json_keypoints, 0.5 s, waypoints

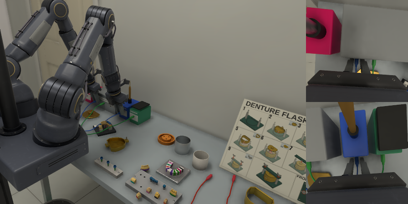R 492 -30 52, 29 -1 -96, -1 -100 0, 20. L 499 178 54, 30 0 -95, 0 -100 0, 19. Base. Camera -315 -853 647, 73 54 -42, 62 -78 5
{"right": {"points": [457.6, -29.3, 167.1, 492.1, -10.1, 52.0, 491.9, -49.8, 52.2]}, "left": {"points": [463.4, 178.3, 168.4, 499.0, 158.2, 53.9, 499.2, 197.3, 53.8]}, "base": [0.0, 0.0, 0.000]}

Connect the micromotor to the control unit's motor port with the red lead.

{"right": {"points": [457.4, -29.3, 172.9, 491.9, -10.0, 57.8, 491.7, -49.8, 57.9]}, "left": {"points": [462.4, 178.4, 169.0, 498.1, 157.9, 54.5, 498.3, 197.7, 54.4]}, "base": [-0.1, 0.0, 0.000]}
